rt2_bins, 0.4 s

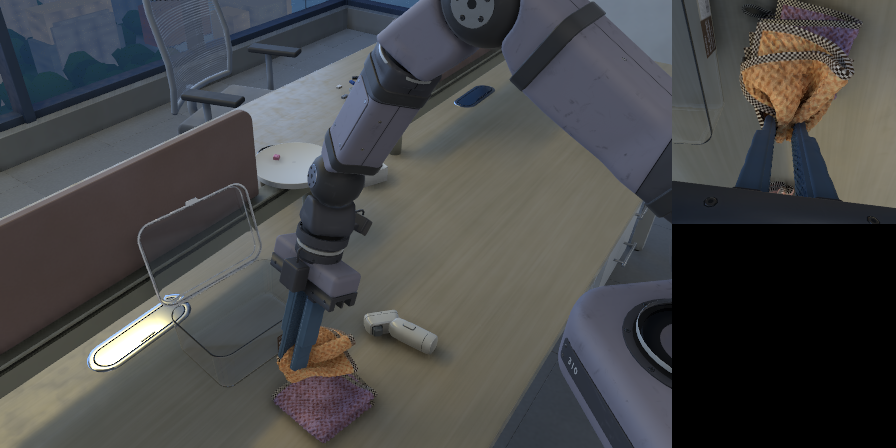R 421 -258 118, 25 18 -95, -54 84 1, 18. Camera 438 323 758, -11 -81 -58, -99 14 0

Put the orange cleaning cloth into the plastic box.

0 163 78 153 113 123 135 226
